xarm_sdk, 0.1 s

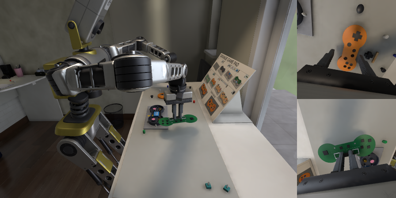R 448 -112 88, 0 0 -100, -98 -18 0, 15. L 448 246 65, 0 -1 -100, 7 100 -1, 74. Base. Camera 370 -725 470, -7 90 -43, 100 4 -7
right.set_servo_cartesian([447.9, -112.1, 87.5, 179.7, -0.1, -79.5])
right.set_gripper_position(114)
left.set_servo_cartesian([447.9, 245.6, 65.0, -179.6, 0.0, 176.1])
left.set_gripper_position(570)
base.move(0.0, 0.0, 0.0)

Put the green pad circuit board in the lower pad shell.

right.set_servo_cartesian([432.3, -86.2, 87.7, 180.0, 0.3, -58.0])
right.set_gripper_position(0)
left.set_servo_cartesian([453.0, 258.3, 59.4, -180.1, 0.0, 175.7])
base.move(-0.1, 0.0, 0.0)
